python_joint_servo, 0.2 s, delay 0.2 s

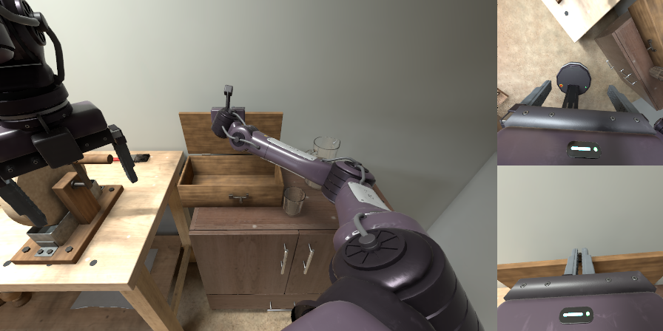R joints 46 58 -40 83 11 -61 64, 702 -562 338, 69 -70 -20, -71 -70 0, 7. L joints 162 -7 -134 86 -29 74 -163, 440 -58 440, 0 0 -100, 0 -100 0, 110. Torso joints 741. Camera 117 -64 665, 55 -56 -61, -71 -70 0
right.servo_j([0.804, 1.015, -0.702, 1.442, 0.185, -1.059, 1.110])
right.gripper.move(0.007)
left.servo_j([2.831, -0.130, -2.344, 1.502, -0.512, 1.295, -2.840])
left.gripper.move(0.110)
torso.move(0.741)

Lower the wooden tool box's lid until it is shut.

right.servo_j([0.660, 1.124, -0.698, 1.737, 0.217, -1.254, 1.195])
right.gripper.move(0.000)
left.servo_j([2.829, -0.132, -2.345, 1.502, -0.511, 1.293, -2.840])
